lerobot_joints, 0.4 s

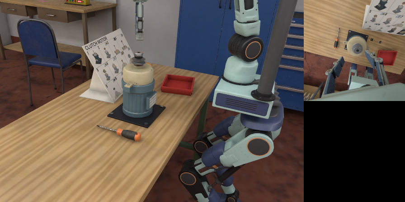R joints -42 10 -14 89 3 81 -2, 414 222 369, 0 0 -100, 50 -87 0, 80. Torso joints 265. Base. Camera -41 1136 606, 35 -82 -46, -91 -41 4
{"j1.pos": -42.0, "j2.pos": 9.8, "j3.pos": -14.1, "j4.pos": 89.3, "j5.pos": 2.6, "j6.pos": 81.5, "j7.pos": -2.3, "grip.pos": 58, "t1.pos": 264.6, "forward.pos": 0.0, "left.pos": 0.0, "turn_left.pos": 0.0}

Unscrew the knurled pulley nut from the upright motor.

{"j1.pos": -41.6, "j2.pos": 10.3, "j3.pos": -15.7, "j4.pos": 92.5, "j5.pos": 2.6, "j6.pos": 78.0, "j7.pos": 10.3, "grip.pos": 38, "t1.pos": 264.6, "forward.pos": 0.0, "left.pos": -0.2, "turn_left.pos": 0.0}
